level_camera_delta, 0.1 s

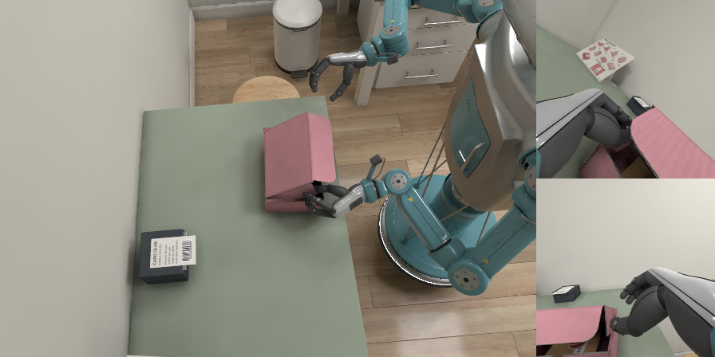R 111 956 737, -47 59 -66, -88 -32 34, 38, tips 15 20 124, 21 73 126, 4 74 125. L 63 1042 476, -91 17 38, 39 0 92, 1, tips 17 -37 124, 22 -53 126, 4 -53 125. Base. Camera 1143, -4 89 45, 100 4 0

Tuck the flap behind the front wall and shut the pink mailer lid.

R503490490516490501501t500500500i500500500m500500500 L500502500500501500499t499489497i498513495m501501500 B500500500
